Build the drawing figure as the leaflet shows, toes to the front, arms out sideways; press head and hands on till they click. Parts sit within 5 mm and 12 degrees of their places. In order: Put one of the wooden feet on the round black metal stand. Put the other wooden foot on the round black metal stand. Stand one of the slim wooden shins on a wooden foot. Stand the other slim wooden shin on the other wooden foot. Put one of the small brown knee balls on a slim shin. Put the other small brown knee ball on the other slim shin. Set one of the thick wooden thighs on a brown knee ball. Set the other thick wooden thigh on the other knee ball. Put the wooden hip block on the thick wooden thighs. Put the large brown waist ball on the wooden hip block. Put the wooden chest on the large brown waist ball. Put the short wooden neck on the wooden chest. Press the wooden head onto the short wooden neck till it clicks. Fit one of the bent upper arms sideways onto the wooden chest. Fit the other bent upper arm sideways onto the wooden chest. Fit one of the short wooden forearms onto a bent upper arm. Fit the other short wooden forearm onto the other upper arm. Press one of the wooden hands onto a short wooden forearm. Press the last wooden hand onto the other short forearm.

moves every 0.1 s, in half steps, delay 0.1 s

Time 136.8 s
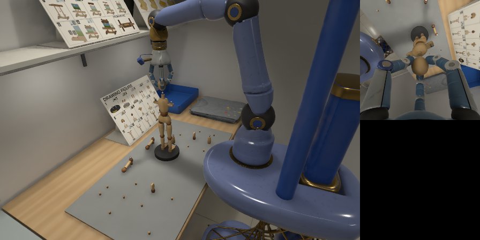C530 R480584469500600500490500599028t500478646i519511646m481511645e544510420

R500508500
R500508500
R500508500
R500508500
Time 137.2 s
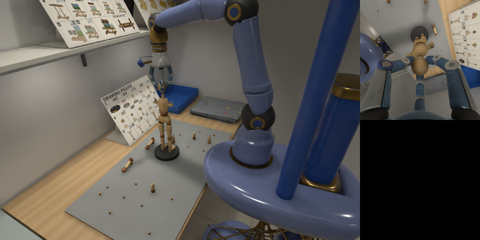C530 R480586469500600500490500599028t500478646i519511646m481511645e544511420

R500508500
R500510500
R500512500t500510496i488492494
R500512500t500511496i486491493m513492494
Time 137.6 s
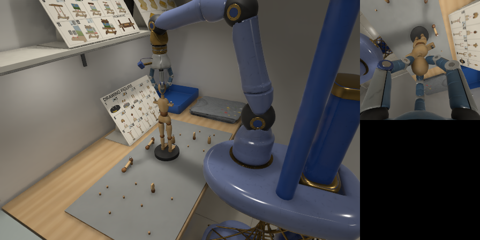C530 R480587469500600500490500599028t500478646i519511646m481511645e544511420

R500512500t500513495i484490492m514491493
R498514501t500514494i483489491m516491492
R498516501
R500512500
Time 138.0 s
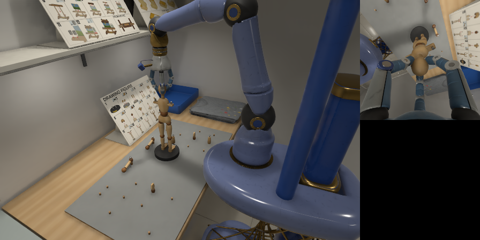C530 R480589469500600500490500599027t500478646i519511646m481511645e543511420

R500510500
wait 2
R500506500t500512495i485491493m513492494
R500504500t500505498i493496497m506496498
Rt500499500i500500501m500500501
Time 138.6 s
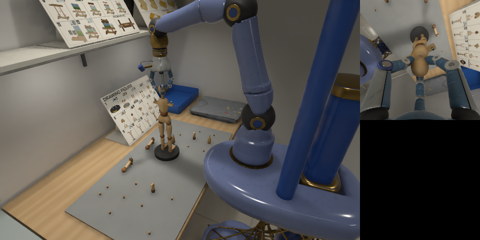C530 R480590469500600500490500599027t500478646i518510645m481510645e543511420

R500502500t500499500i501500500m499501500
R500498500t500499500i501501500
R500492500t500498500i502501499m498501499
R500486500t500496500i503502500m497502500
